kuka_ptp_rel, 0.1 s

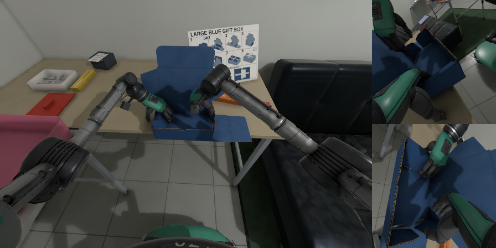R joints 57 20 -56 88 35 -78 -8, 566 -42 899, 17 -38 -91, 61 76 -21, 44, tips 15 13 123, 21 74 125, 4 71 124, -12 72 121, -29 75 110. L joints 50 19 -28 57 65 -86 -79, 567 162 820, 3 6 -100, -1 100 6, 83, tips 15 2 125, 21 -97 125, 5 -95 125, -13 -96 121, -28 -97 106. Torso joints 281. Base. Head 3 45. Camera 116 5 1332, 65 4 -76, 6 -100 0

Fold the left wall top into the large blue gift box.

R: PTP_REL {A1 -2.11, A2 2.34, A3 3.46, A4 1.68, A5 2.45, A6 0.57, A7 2.66}
R: GRIP(72.8)
R: SET_thumb({thumb_x -0.1, thumb_y -5.4, thumb_z 1.0})
R: SET_index({index_x -0.5, index_y 5.4, index_z 0.1})
R: SET_middle({middle_x 0.0, middle_y 4.3, middle_z 0.2})
R: SET_ring({ring_x 0.8, ring_y 2.8, ring_z 0.3})
R: SET_little({little_x -0.6, little_y 1.7, little_z -0.7})
L: PTP_REL {A1 0.02, A2 -0.02, A3 0.00, A4 -0.05, A5 0.00, A6 0.01, A7 -0.02}
L: GRIP(84.2)
